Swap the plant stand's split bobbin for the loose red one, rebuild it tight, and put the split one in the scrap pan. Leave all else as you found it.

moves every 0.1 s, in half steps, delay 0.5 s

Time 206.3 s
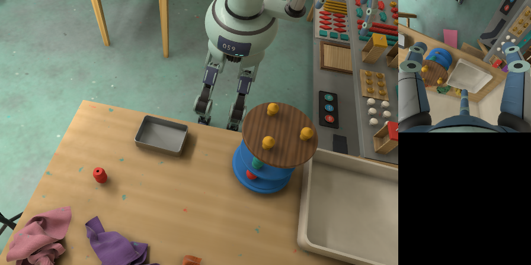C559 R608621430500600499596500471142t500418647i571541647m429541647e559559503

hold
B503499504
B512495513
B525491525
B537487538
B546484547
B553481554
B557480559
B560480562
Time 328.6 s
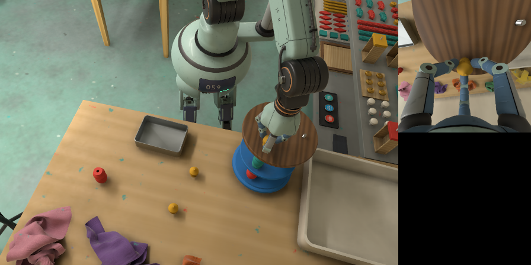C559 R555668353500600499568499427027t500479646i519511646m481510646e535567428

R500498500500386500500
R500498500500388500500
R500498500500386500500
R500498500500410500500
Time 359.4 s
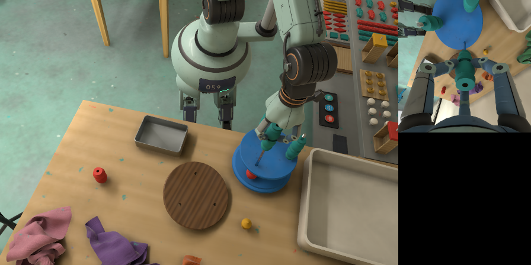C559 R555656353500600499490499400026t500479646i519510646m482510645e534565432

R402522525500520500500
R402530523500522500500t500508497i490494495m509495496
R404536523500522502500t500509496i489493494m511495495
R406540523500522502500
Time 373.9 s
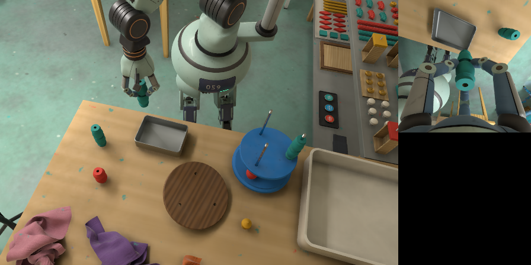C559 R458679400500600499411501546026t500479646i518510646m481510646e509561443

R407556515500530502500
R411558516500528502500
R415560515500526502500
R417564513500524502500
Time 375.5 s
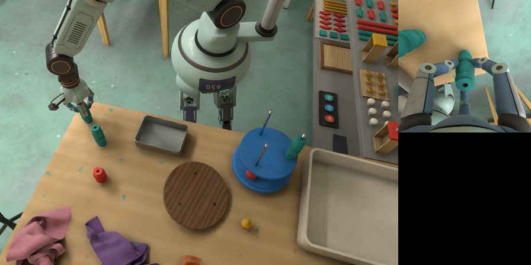C559 R405721409499600499453500588026t500479646i518510646m481510646e461595431

Rt500498500i502501500m498501500
Rt500496500i503502500m497502500
Rt500491500i507505500m493504500
Rt500491500i507505500m493504500
Rt500494500
hold
Ri501500501
hold
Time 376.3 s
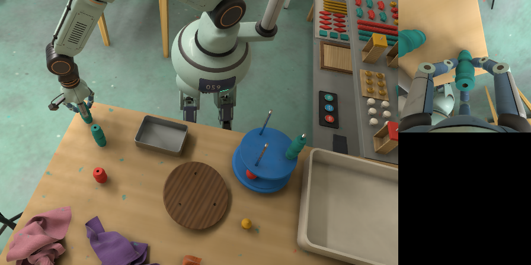C559 R405721409499600499453500588033t500476646i521512646m479512646e461595430

hold
hold
R500478500
R500454500
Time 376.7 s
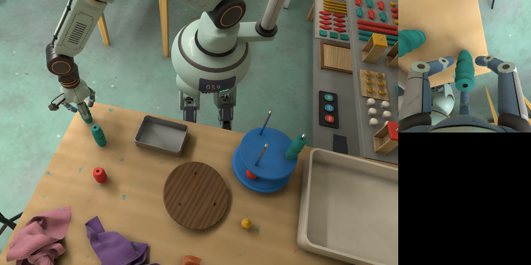C559 R405721409499600499453500588048t500468646i528516647m472516646e461595430

R500438500
R504434499502498500500
R519432495502486498500
R538434489500472498500
R561438484500460500500
R580442479500452500500
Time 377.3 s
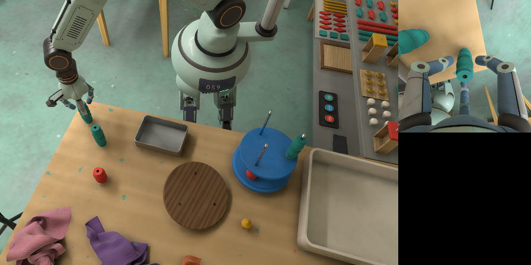C559 R405715409499600499453500588048t500468646i527516647m472516646e463592431

R590446474500446500500
R594454475500442498500
R596458475500438498500
R597460473500436498500
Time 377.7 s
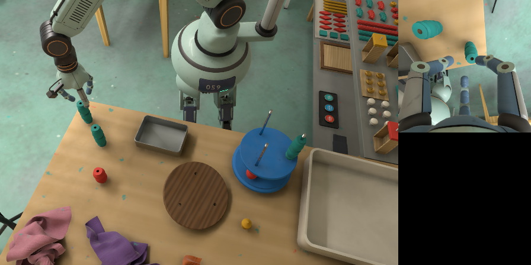C559 R413698407499600500437500578048t500468646i527516647m472516646e475580434

R601462472500430498500
R599464473500428498500
R601466472500426498500
R601468472500424498500
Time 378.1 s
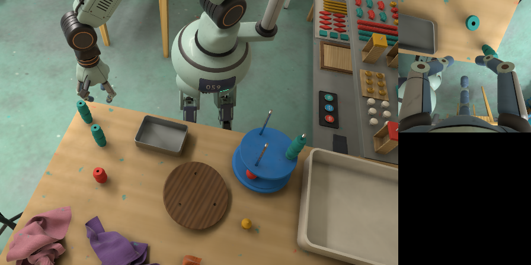C559 R434688402499600499410499543048t500468646i527516647m472516646e492569436

R603468472500422498500
R601470472500422498500
R601472472500420498500
R603472472500420498500
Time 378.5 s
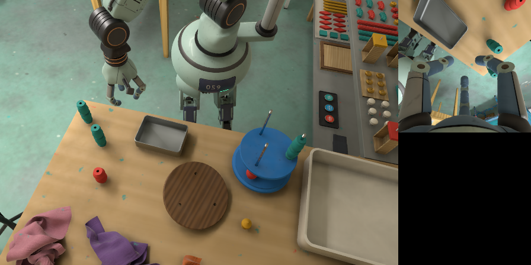C559 R455680395499600499400499491048t500468646i527516647m472516646e507563441

R603472470500418498500
R601474472500420498500
R601476472500420498500
R603478470500420498500
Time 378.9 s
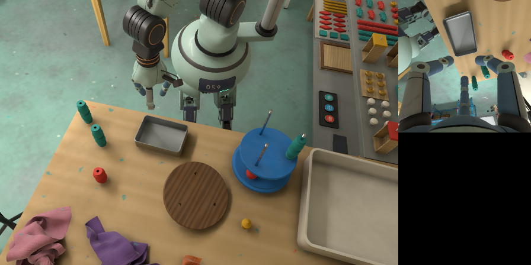C559 R478673390499600500423499437048t500468646i527516647m472516646e519559447

R605478468500420498500
R605478470500420498500
R603480472500424498500
R603482470501426496500
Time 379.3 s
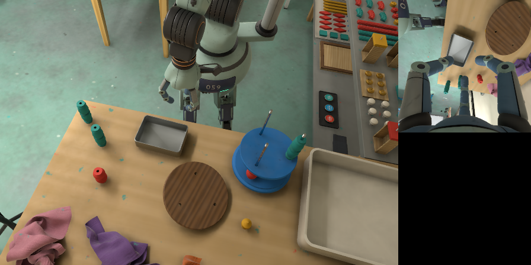C559 R500667383499600500473499404048t500468646i527516647m472516646e525558453

R603484470501428496500
R605484470500430498500
R607486468500432498500
R605490470500434498500
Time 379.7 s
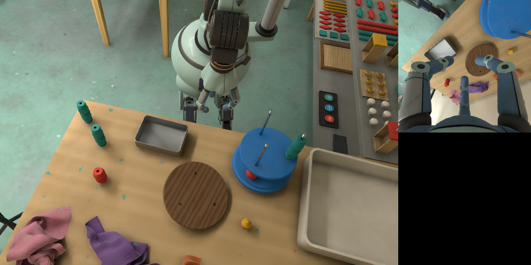C559 R523662377498600500533500406048t500468646i527516647m472516646e527558453

R605494470500436498500
R605496470500442498500
R605502470500448498500
R599510473498452498500
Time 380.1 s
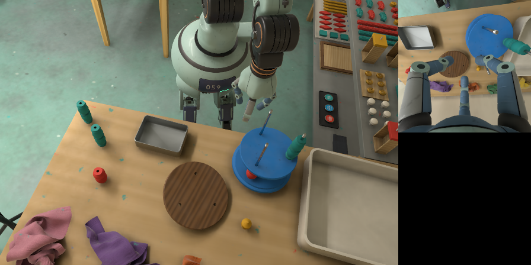C559 R546659371499600500576501436048t500468646i527516647m472516646e529559448

R580524479498460498500
R555532485500472498500
R530536490500482498500
R509534495
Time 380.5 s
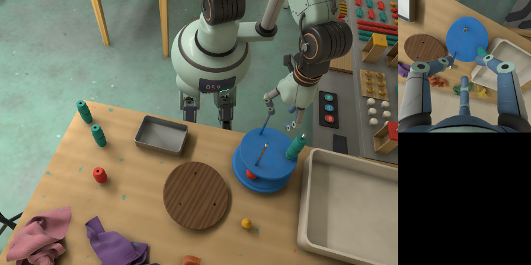C559 R569658365499600500597501475048t500468646i527516647m472516646e536563438

R500522500500498498500
R500508502
hold
hold
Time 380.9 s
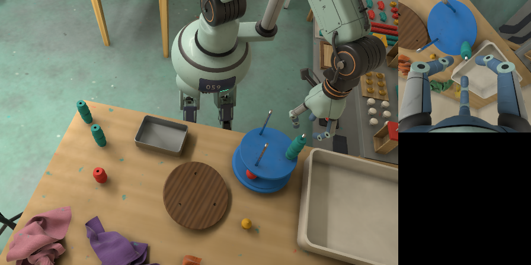C559 R582664361500600500600500499048t500468646i527516647m472516646e543567430

R500520500
R500542498498500500500
R500556498
R500560500
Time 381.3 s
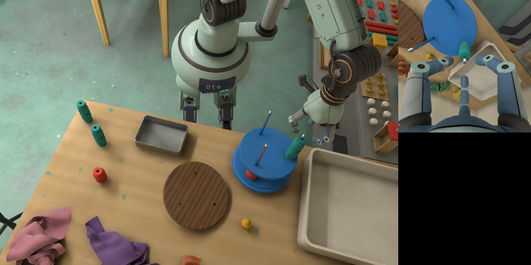C559 R583667361500600500600500500048t500468646i527516647m472516646e544568430

R500560500
R500560500
R500550500
R500536500
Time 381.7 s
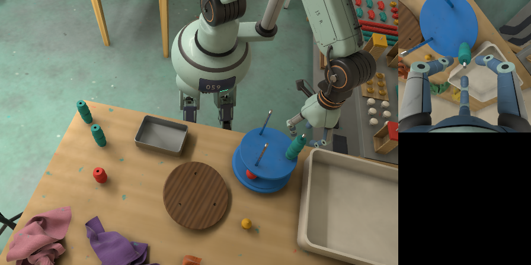C559 R583674361500600499600500500048t500468646i527516647m472516646e545569427

R500518500
hold
hold
R500500500
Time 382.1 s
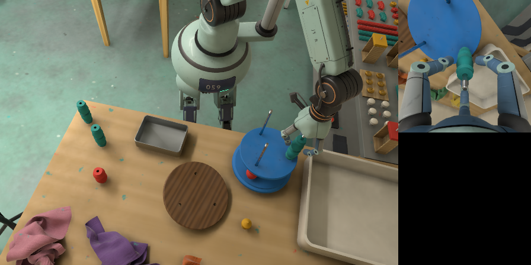C559 R583687361500600499600500500048t500468646i527516647m472516646e548573422

Rt500505501i494497500m504498501
Rt500511501i489494500m510495501
Rt500511500m510494500
Rt500506500i495497500m505497500
Rt500502499i498499499m502499499
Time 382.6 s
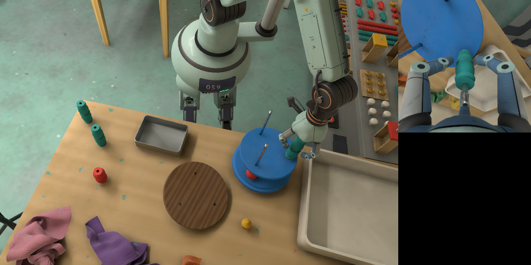C559 R583689361501600499600499500048t500468646i527516647m472516646e548574421

Rt500505497i493496496m507496496
Rt500509496i488493494m512493494
Rt500511495i486492493m514492493
hold
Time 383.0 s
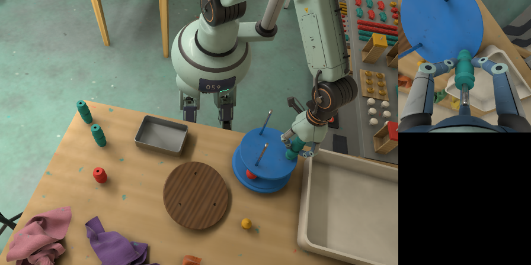C559 R583689361501600499600499500029t500478647i519511647m480512647e548574421

Rt500510496
hold
hold
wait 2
R500478502
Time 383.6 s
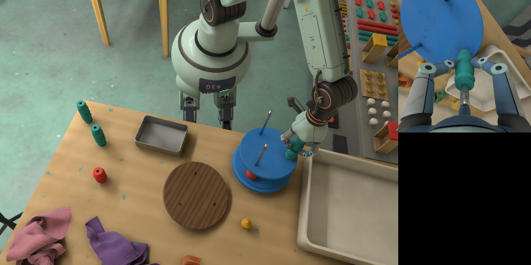C559 R583689361501600499600499500026t500479646i518511646m481511646e548574421

R502456502
R502442500
R500436500
R500434500
R500432500
R500434500
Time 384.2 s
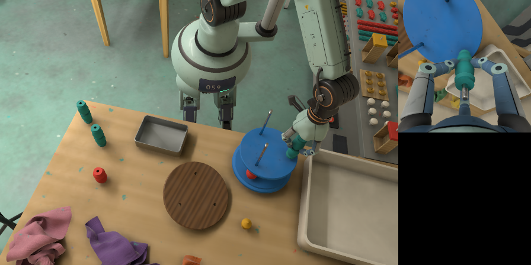C559 R583685361501600499600499500026t500479646i518511646m481511646e547572423

R500434500
R500434500
R500436500
R496442501500502500500
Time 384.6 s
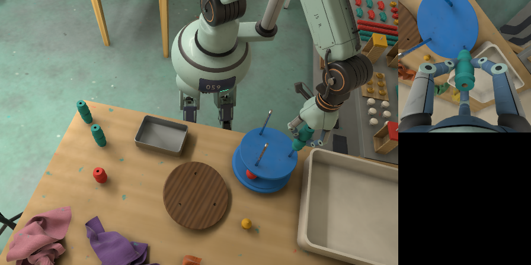C559 R583670361501600499600499500026t500479646i518511646m481511646e544568429

R485452506500504500500
R455468516500510500500
R426484524500516500500
R409500530500520500500
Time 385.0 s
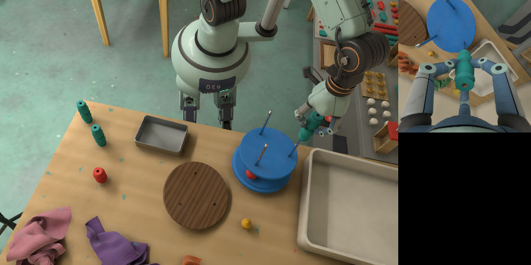C559 R583656361501600499600499500026t500479646i518510646m481511646e542565433

R405514531500522502500
R403522533502526502500
R403526533502528500500
R403528531500528500500
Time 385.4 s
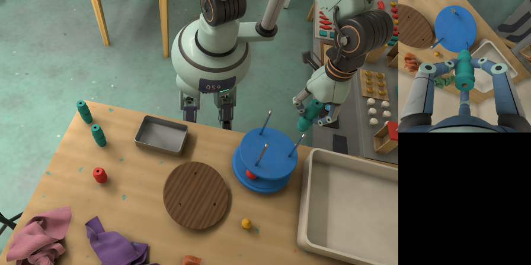C559 R574649364501600498600499492026t500479646i518511646m481511646e536562440

R403532533500530502500
R405534533500532502500i487491493m513494494
R405536531502534502500
R405538531502534502500
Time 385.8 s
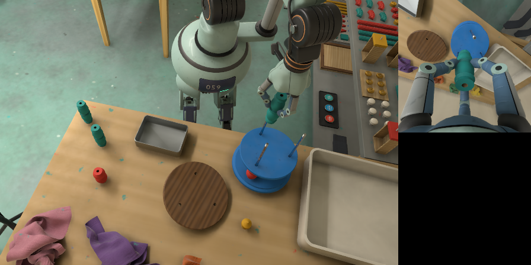C559 R555652371501600499597499476026t500479646i518511646m481511646e531559448

R407538530500536502500
R407540530500536502500
R407542530500536502500
R407544532502538502500
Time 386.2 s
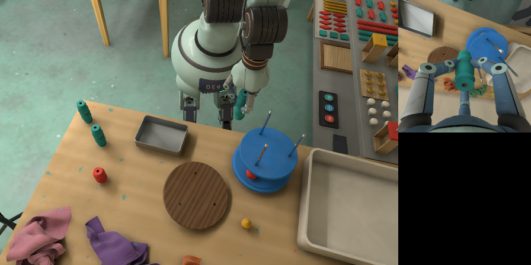C559 R531660379501600499587499451026t500479646i518510646m482511646e527557456

R409544530502538502500
R409546528500538502500
R409548530500538502500
R411546528500536502500
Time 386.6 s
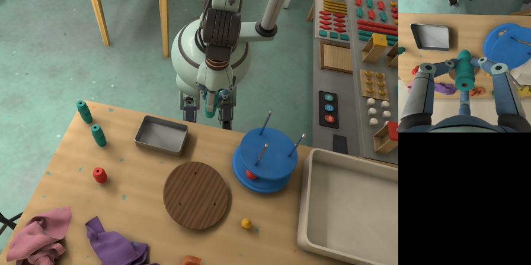C559 R511669385500600498571499430026t500479646i518510646m482511646e526557456

R409548528502536502500
R411552528502536502500
R411554528500534502500
R414554526500532502500
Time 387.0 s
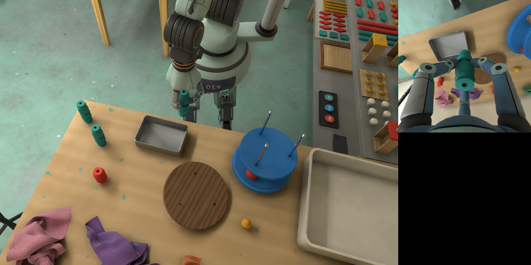C559 R491679392500600499548499412026t500479646i518510646m482511646e522559449

R414556526500532502500
R416562527500530502500i486492493m512493495
R418566525500528502500
R424568522502526502500
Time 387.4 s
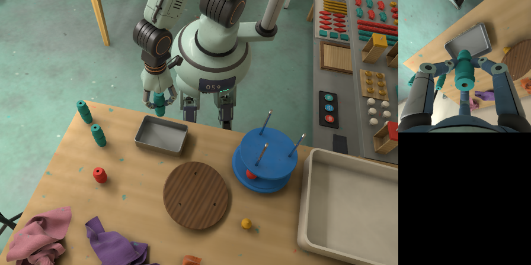C559 R471691399500600499523499403026t500479646i518510646m482511646e511562440

R435570519502524502500
R456564512500518502500
R475554507500512502500
R490540503
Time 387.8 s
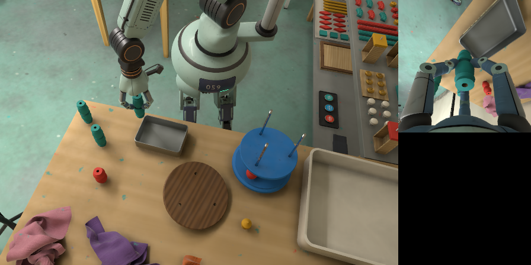C559 R453704405500600499500499400026t500479646i518510646m481511646e494570433

R498528500
R500514498
hold
hold
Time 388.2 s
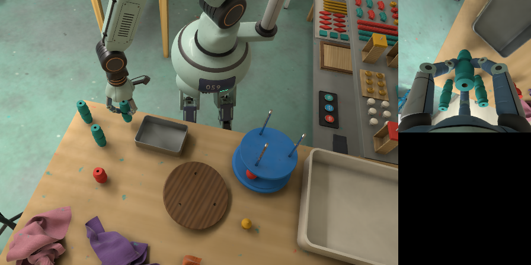C559 R442717408499600499486499401026t500479646i518510646m481511646e481579428

R500500500
Rt500507497i489494495m509495496
Rt500503499i496498499m503498499
Rt500499500i501500500m499501500
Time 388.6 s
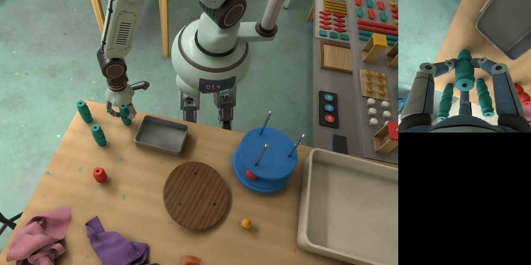C559 R442721408499600500486499401026t500479646i518510646m481511646e479581426

Rt500497500i503501500m497502500
Rt500495500i504502500m496502500
Rt500490500i509505500m492504500
Rt500493500i507505500m494504500
Ri505503500
hold
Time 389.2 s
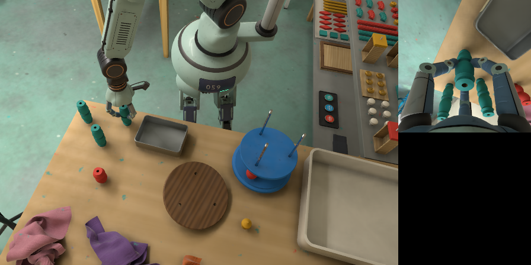C559 R442721408499600500486499401029t500477646i519511647m480512647e479581426

Rm499500500
hold
hold
hold
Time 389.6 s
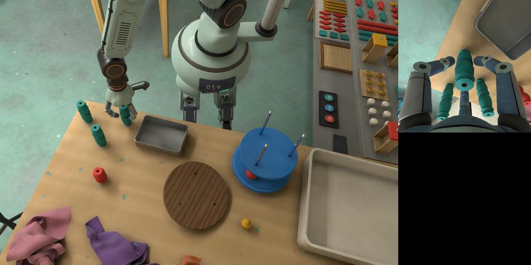C559 R442721408499600500486499401046t500469646i527515647m473516647e479581426

hold
R500478500
R500456500
R502442500
R502440500500502498500
R506438497501508490500
R519440491504514482500
R545452478508524475500
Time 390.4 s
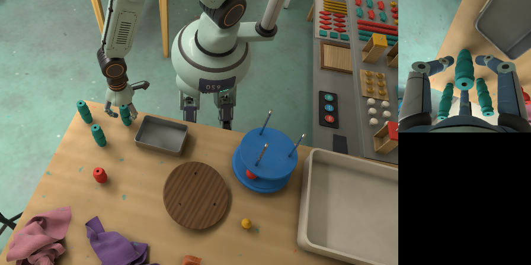C559 R442718408499600499486499401048t500468646i528516647m472516647e482578428

R569468467509532465500
R580486461512536459500
R586498459516540454500
R586506461519542452500
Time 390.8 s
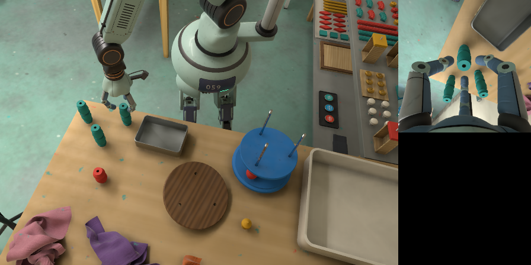C559 R444705408503600500481501402048t500468646i528516647m472516647e488572433

R584512463521542450500
R580516465523540451500
R580518465523540451500
R579520467525540451500
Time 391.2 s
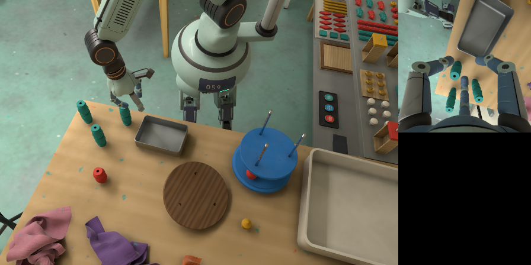C559 R459699401529596504460516410048t500468646i528516647m472516647e488574429

R577522466529538451500
R581526467531536452500
R581526467531534452500
R586528465531534452500
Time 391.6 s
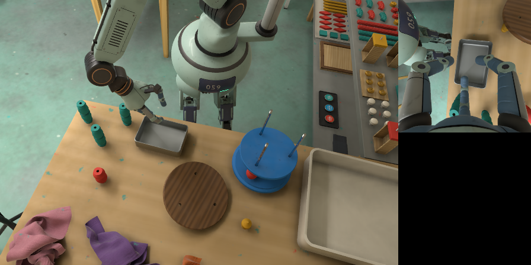C559 R478700393562578505446547430048t500468646i528516647m472516647e481584420

R589528466531532452500
R596530465531528454500
R593530466528524457500
R591526470525522463500
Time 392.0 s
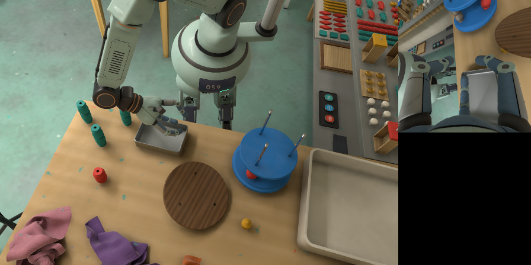C559 R497704386586551499453578458048t500468646i528516647m472516647e476598410

R582522473522518471500
R567514481513512482500
R546508490505506493500
R523502497
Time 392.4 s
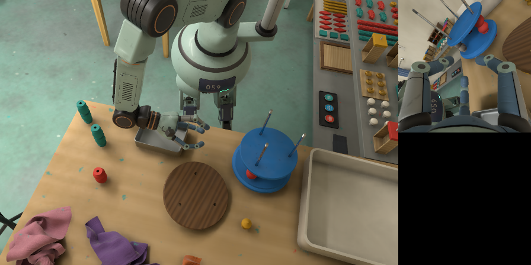C559 R517709378597521488478597487048t500468646i528516647m472516647e476615399

hold
R500502500
hold
hold
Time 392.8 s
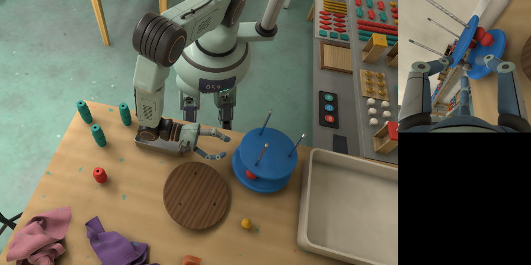C559 R533712372598505479495600501048t500468646i528516647m472516647e483623391

hold
Rt500498500i497499501m503498501
hold
Ri497498501
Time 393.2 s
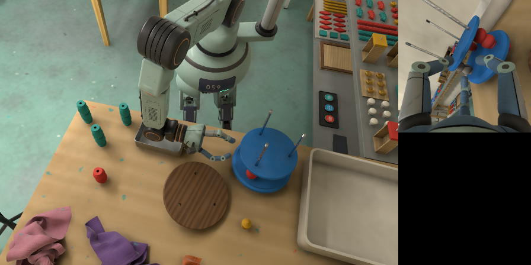C559 R535712372598504479496600501048t500468646i528516647m472516647e483623391

Ri497498501m503498501
Ri497498501m503498501
Ri497498501m503499501
Ri497498501m503499501
Ri497498501m503498501
Ri497498500m503498500
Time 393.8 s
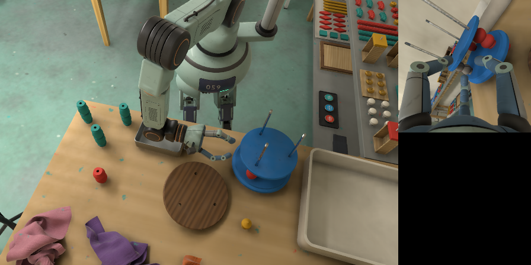C559 R535712372598505479496600501045t500467646i525515648m475514648e483623391

Ri496498500m503498500
Ri496498500m504498500
Ri496498500
R504500501i495497499m504498499
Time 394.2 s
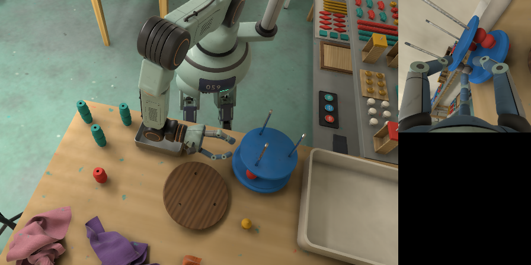C559 R535712372598505479496600501040t500467646i522513649m478513649e483623391

R518502498500500498500i495497498m505497499
R535504495i495497498
R554502489i495497498m504498499
R565500485502502500500i496498499m505497499
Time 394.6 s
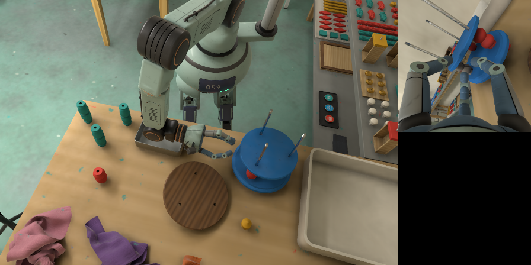C559 R535712372598505479496600501034t500467646i518510650m482510649e483623391

R567500485i496498499
R567500485500500500500i497498499m505497498
R564500487m503498499
R558500488500500502500
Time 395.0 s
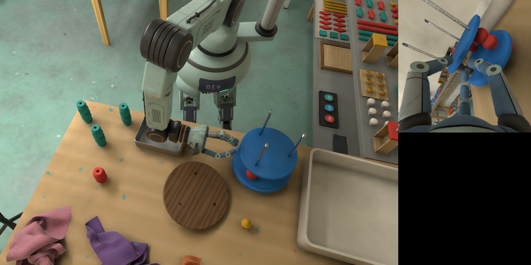C559 R540712371598504479497600501026t500467646i512507648m487508648e489624388

R542496492501500506500
R525492495503500508500i499500500
R510494497501502506500
hold
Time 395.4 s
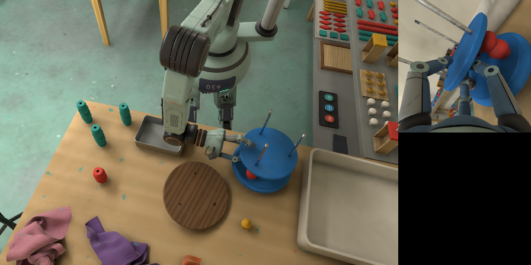C559 R555712368598504479497600502019t500467646i508505647m492505647e501623384

Ri498499500m501499499
Ri498498500m502499499
Rt500504501i496497500m504498500
Rt500504500i499499499
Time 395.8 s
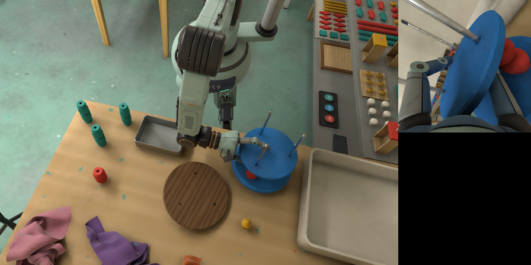C559 R563711366597508479492600503018t500467646i508504647m493504647e506620384

Rt500505500
Rt500506500
hold
Rt500505500
Rt500505500
